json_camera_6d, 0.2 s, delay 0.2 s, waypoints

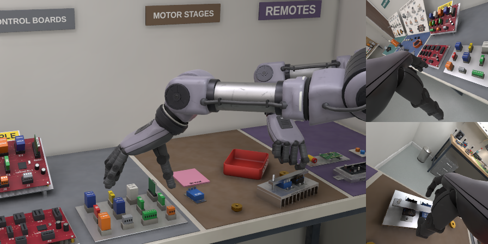R 274 115 1376, -3 95 32, 33 31 -89, 31, tips 15 12 115, 23 73 110, 5 43 74, -11 40 66, -27 38 59. L -81 116 1060, -2 95 32, 99 7 -15, 96, tips 15 12 123, 26 -105 124, 5 -106 125, -16 -106 122, -40 -102 103. Base. Camera 1483, 2 -95 -32
{"right": {"position": [0.274, 0.115, 1.376], "rotation": [0.944, -0.082, 0.320, 0.330, 0.308, -0.892], "gripper": 0.031, "thumb": [0.015, 0.012, 0.115], "index": [0.023, 0.073, 0.110], "middle": [0.005, 0.043, 0.074], "ring": [-0.011, 0.040, 0.066], "little": [-0.027, 0.038, 0.059]}, "left": {"position": [-0.081, 0.116, 1.060], "rotation": [0.169, -0.308, 0.936, 0.985, 0.071, -0.155], "gripper": 0.096, "thumb": [0.015, 0.012, 0.123], "index": [0.026, -0.105, 0.124], "middle": [0.005, -0.106, 0.125], "ring": [-0.016, -0.106, 0.122], "little": [-0.040, -0.102, 0.103]}, "base": [0.000, 0.000, 0.000]}

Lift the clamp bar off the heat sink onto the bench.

{"right": {"position": [0.274, 0.117, 1.372], "rotation": [0.924, -0.109, 0.367, 0.383, 0.297, -0.875], "gripper": 0.017, "thumb": [0.016, 0.023, 0.108], "index": [0.023, 0.066, 0.109], "middle": [0.005, 0.043, 0.074], "ring": [-0.011, 0.040, 0.066], "little": [-0.027, 0.038, 0.058]}, "left": {"position": [-0.082, 0.116, 1.061], "rotation": [0.169, -0.309, 0.936, 0.985, 0.070, -0.155], "gripper": 0.096, "thumb": [0.015, 0.012, 0.123], "index": [0.026, -0.105, 0.124], "middle": [0.005, -0.106, 0.125], "ring": [-0.016, -0.106, 0.122], "little": [-0.040, -0.102, 0.103]}, "base": [0.001, 0.000, -0.001]}
